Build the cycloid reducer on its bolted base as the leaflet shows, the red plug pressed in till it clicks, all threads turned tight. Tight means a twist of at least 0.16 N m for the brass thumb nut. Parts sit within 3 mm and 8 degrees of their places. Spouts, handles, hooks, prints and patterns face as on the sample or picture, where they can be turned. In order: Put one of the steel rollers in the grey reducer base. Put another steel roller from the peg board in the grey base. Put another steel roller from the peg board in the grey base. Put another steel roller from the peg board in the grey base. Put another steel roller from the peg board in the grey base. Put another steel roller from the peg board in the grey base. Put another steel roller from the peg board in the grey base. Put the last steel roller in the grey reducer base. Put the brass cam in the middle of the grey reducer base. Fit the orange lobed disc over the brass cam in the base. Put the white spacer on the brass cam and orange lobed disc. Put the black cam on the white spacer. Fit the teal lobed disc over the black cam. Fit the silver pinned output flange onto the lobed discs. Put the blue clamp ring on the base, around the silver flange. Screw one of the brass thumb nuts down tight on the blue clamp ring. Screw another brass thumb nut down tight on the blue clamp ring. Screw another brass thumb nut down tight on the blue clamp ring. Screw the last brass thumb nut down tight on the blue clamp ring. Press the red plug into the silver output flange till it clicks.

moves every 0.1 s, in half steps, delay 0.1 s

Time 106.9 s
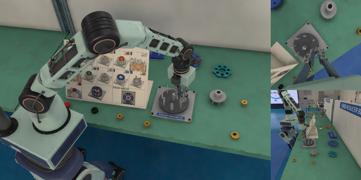C547 R531727448505600507578500438015e467607405

R502502501
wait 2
R503502500
R501502498
R501502498500500500500
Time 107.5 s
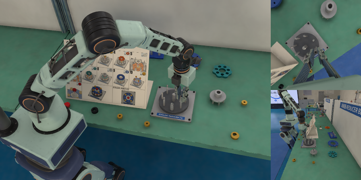C547 R531727448504600507578501438015e467608405

R498502499
R500504500
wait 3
R497502500
R499502502
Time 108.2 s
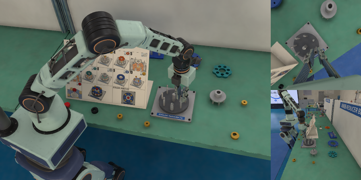C547 R531727448505600506578500438015e467608405

R500502503
R503500502
R504500501
R504500498
